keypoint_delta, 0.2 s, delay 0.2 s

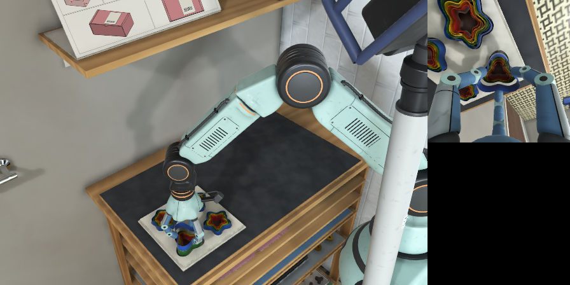R -97 891 742, 0 100 0, -34 0 -94, 49, tips 0 -32 146, 28 16 146, -29 16 146. Base. Camera 1823, -2 62 79, 100 3 0

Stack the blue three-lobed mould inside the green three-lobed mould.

R499502499495500485505499513t500504499i496497499m504497499 B500500500
